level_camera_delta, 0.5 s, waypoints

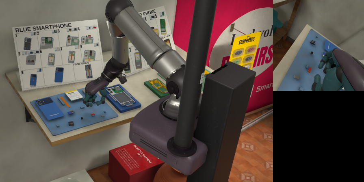R -115 1008 1468, -4 100 -2, -90 -4 -43, 8, tips 17 30 106, 18 63 107, 6 44 74, -10 40 66, -22 39 59. Base. Camera 1042, 4 53 85, 100 -7 0

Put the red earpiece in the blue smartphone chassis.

R495514484500501500501t500500500i500500500m501500500r500500500l501500499 B500500500
